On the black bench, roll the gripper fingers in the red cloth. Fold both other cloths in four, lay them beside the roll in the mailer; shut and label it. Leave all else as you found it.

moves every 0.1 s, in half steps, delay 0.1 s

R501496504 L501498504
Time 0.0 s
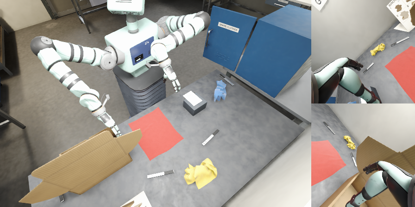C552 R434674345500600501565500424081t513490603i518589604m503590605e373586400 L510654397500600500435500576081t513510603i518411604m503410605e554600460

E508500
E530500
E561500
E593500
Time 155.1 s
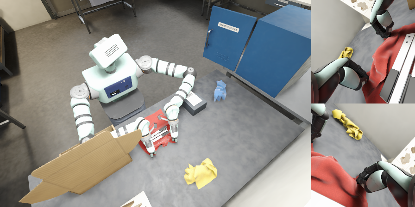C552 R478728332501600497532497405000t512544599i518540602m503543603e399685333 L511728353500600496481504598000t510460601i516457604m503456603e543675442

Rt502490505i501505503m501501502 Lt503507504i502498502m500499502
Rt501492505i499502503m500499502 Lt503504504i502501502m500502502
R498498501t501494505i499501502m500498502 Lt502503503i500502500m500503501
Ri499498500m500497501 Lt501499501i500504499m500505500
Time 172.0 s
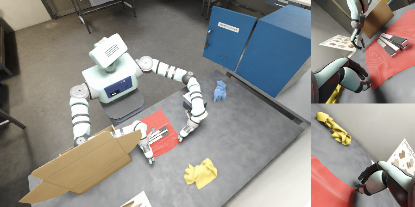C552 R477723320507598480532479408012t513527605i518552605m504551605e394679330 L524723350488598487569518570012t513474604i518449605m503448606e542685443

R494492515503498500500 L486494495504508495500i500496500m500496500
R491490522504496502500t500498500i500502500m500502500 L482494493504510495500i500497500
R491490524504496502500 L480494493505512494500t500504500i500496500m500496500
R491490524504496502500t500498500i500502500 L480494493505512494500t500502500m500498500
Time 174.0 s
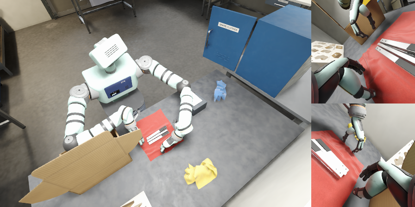C552 R459715349498600502553503415031t512517605i518561606m503561605e385670327 L501725337498600499585502553055t513494604i518427605m503427606e531682420

R475490529509492506500t500497500i500503500m500503500 L497508502
R475490529509492506500t500499500i500501500m500501500 L498508501
R475490529508492504500t500497500i500503500m500503500 L498508501
R476492528506494505500t500499500i500501500m500501500 L498506501
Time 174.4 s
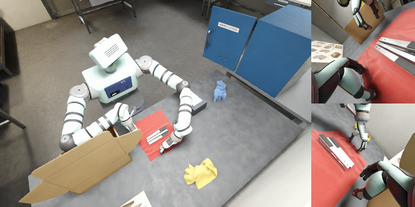C552 R454713356494600508558510419036t512515605i518563606m503564606e382668327 L500727337498600499585502553055t513494604i518426605m503427606e530683420

R483494521506496505500t500498500i500502500m500502500 L500504503
R490494513504496502500 L500502503
R493496508
R498498504501500502500
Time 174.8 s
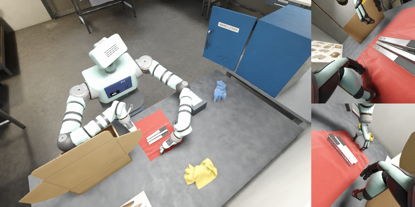C552 R451713359492599511560513421039t512514605i518565606m503565606e381666327 L500728337498600499585502553056t512495604i518426605m503427606e530683420

R501498502
Lt501501500
hold
Lm500500499
hold
R501496502
hold
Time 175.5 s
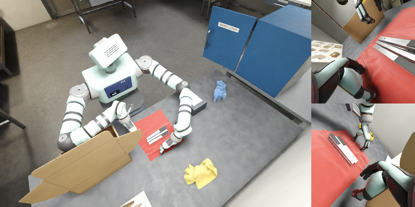C552 R451713359492599511560514421039t512514605i518565606m503566606e382666327 L500728337498600499585502553056t513495604i518426605m503427605e530683420

hold
Lt501501501
hold
Lt500497500i500501500
Lt500491499i500505500m500502500
Lt501482498i500510500m500505500
Lt502475497i500515499m500508500
Lt500502501i500499500m500501501
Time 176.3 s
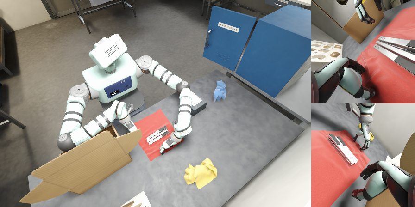C552 R451713359492599511560514421039t512514605i518565606m503566606e382666327 L501728337499600499585502553047t512489604i518431605m503428605e530683420

R498498501 Lt500511501
Lt499519501i500491500
Lt499516500i500496500m500499500
Lt500512500i500499500
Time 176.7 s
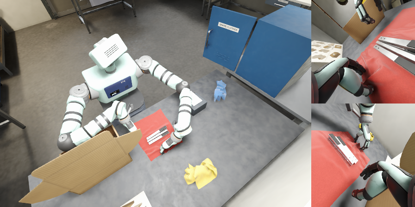C552 R451713359492599511560514421039t512514605i518565606m503566606e382666327 L500728337498600499585502553047t513490604i518430605m503430606e530683420

Lt500508500
Lt501496500i500502500m500501500
Lt501483499i500508499m500504499
Lt502471496i500515498m500508498
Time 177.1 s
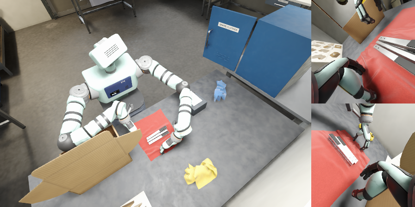C552 R451713359492599511560514421039t512514605i518565606m503566606e382666327 L500728337498600499585502553053t512496604i518430605m503430605e530683420

Lt503466493i499518497m500510498
Li499515497m500510498
Lt500491498i500507499m500507500
Lt499503503i500501501m500505501
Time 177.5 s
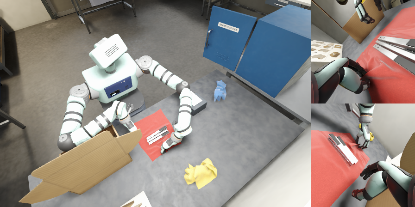C552 R451713359492599511560514421039t512514605i518565606m503566606e382666327 L501728337498600499585502553009t515465599i517448603m503440603e530684420

Lt499507504i500497502m500502501
Lt499512504i500493502m500497501
Lt499517503i501488502m500492501
Lt499517502i501488501m500491501
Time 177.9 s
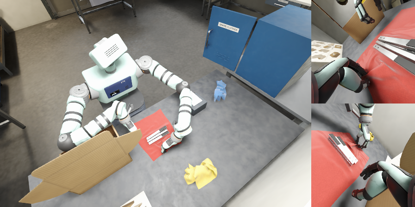C552 R451713359492599511560514421039t512514605i518565606m503566606e382666327 L500728337498600499585503553014t514470603i517446604m503442604e530684420

Lt499517502i501490501
Lt499514501i500496500
Lt500512500
Lt500510500
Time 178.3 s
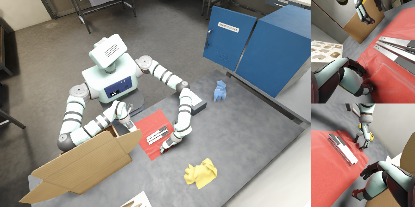C552 R451713359492599511560514421039t512514605i518565606m503566606e382666327 L500727337498600499585502553038t512486604i518435605m503435605e530683420

hold
Lt500504500
Lt500499500i500501500
Lt501486499i500507499m500504499
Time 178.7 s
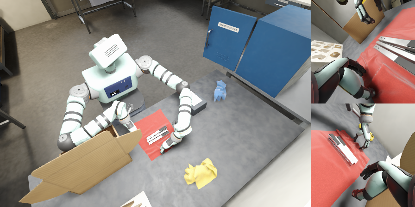C552 R451713359492599511560514421039t512514605i518565606m503566606e382666327 L500728337498600499585502553044t512492604i518435605m503435605e530683420

Lt502474495i499515497m500507498
Lt503466491i499519495m500510497
Lt503473491i499517495m500510498
Lt501489497i500508498m500508499
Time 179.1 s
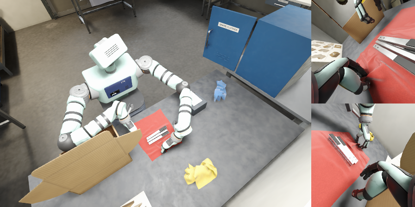C552 R451713359492599511560514421039t512514605i518565606m503566606e382666327 L501728337498600499585502553003t514464599i517452602m503444602e530684420

Lt500501502i500502501m500504501
Lt499504503i501500501
Lt499505503i500499501m500499502
Lt499509503i500495502m500496502
